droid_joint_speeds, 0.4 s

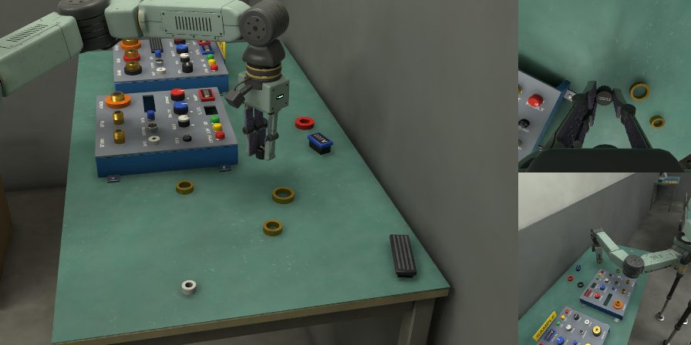R joints -37 95 84 93 84 96 110, 761 -88 71, 0 0 -100, 24 -97 0, 25. Torso joints 619. Base. Camera 220 -1000 664, 43 74 -52, 87 -50 1

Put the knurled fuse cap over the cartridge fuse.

[-0.09, 0.08, -0.04, 0.07, -0.09, 0.02, -0.73, 0.82, 0.001, 0.000, 0.000, 0.000]
